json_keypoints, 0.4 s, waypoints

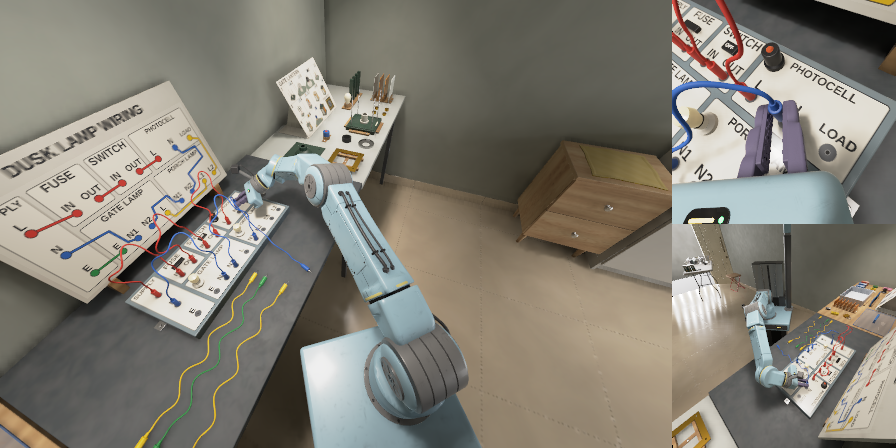R 704 349 76, -12 87 -47, 99 14 0, 11. Base. Camera 15 165 677, 63 -17 -76, -26 -97 0
{"arm": {"points": [718.8, 244.6, 132.5, 688.5, 347.1, 75.8, 719.5, 351.6, 75.9]}, "base": [0.0, 0.0, 0.000]}

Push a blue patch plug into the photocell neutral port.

{"arm": {"points": [717.7, 245.9, 121.3, 692.9, 348.3, 62.9, 712.7, 351.1, 62.9]}, "base": [-0.2, -0.1, 0.000]}
